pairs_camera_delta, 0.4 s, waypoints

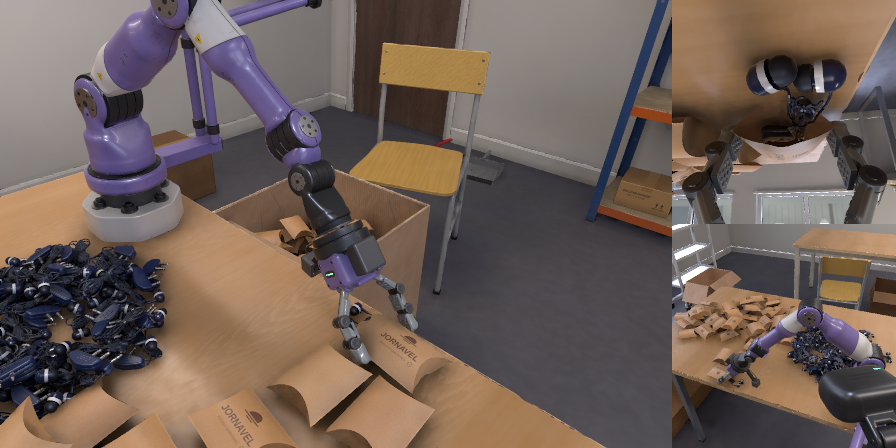R 58 135 561, 41 91 -1, 75 -34 57, 67. Camera 1171, 1 -85 -52

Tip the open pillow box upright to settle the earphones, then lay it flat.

position x=-2 y=-14 z=+0 rotation rx=+5.5 ry=-6.0 rz=+2.6 grip=-3
